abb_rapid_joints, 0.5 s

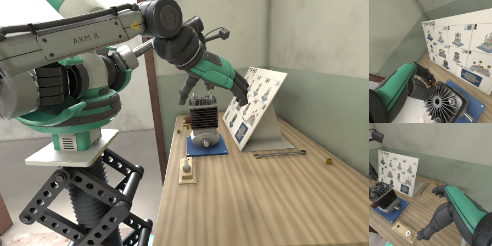R joints 87 92 -65 128 108 -53 39, 420 -206 251, -8 57 -82, 99 15 0, 96, tips 15 -17 120, 21 111 121, 4 111 122, -13 112 119, -28 109 99. L joints 125 30 -102 109 90 -114 136, 450 122 231, 0 0 -100, -41 -91 0, 5, tips 15 -37 124, 24 -57 126, 6 -57 125, -10 -42 59, -22 -41 53. Torso joints 250. Base. Camera 374 -680 347, -4 95 -30, 100 1 -9
T_ROB_R: MoveAbsJ [87.4,92.2,-64.9,128.3,108.0,-53.2,39.0], vmax, fine, tool0;
T_ROB_R: g_MoveTo 96.0;
T_ROB_R: Set_thumb [15.3,-17.3,120.2];
T_ROB_R: Set_index [20.9,110.9,121.2];
T_ROB_R: Set_middle [3.9,111.4,122.4];
T_ROB_R: Set_ring [-13.1,111.6,118.8];
T_ROB_R: Set_little [-27.8,109.2,98.7];
T_ROB_L: MoveAbsJ [125.2,30.1,-101.8,108.5,89.6,-113.6,136.2], vmax, fine, tool0;
T_ROB_L: g_MoveTo 4.8;
T_ROB_L: Set_thumb [15.3,-37.3,123.8];
T_ROB_L: Set_index [24.3,-57.4,125.5];
T_ROB_L: Set_middle [5.7,-56.8,124.7];
T_ROB_L: Set_ring [-10.3,-41.7,58.9];
T_ROB_L: Set_little [-22.0,-40.9,53.4];
Set_torso [249.8];
Set_base [0.0,0.0,0.0];

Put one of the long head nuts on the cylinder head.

T_ROB_R: MoveAbsJ [87.5,92.2,-64.8,128.3,108.1,-53.3,39.0], vmax, fine, tool0;
T_ROB_R: Set_thumb [15.2,-17.5,119.9];
T_ROB_R: Set_index [21.1,111.5,120.7];
T_ROB_R: Set_middle [4.2,110.8,123.1];
T_ROB_R: Set_little [-28.0,109.6,99.3];
T_ROB_L: MoveAbsJ [128.7,29.9,-106.7,110.4,90.9,-110.1,137.4], vmax, fine, tool0;
T_ROB_L: g_MoveTo 0.0;
T_ROB_L: Set_thumb [16.5,-47.2,120.5];
T_ROB_L: Set_index [22.4,-51.2,123.1];
T_ROB_L: Set_middle [5.6,-51.6,122.8];
T_ROB_L: Set_ring [-10.2,-43.4,56.1];
T_ROB_L: Set_little [-21.9,-41.9,51.4];
Set_base [0.1,0.1,0.0];
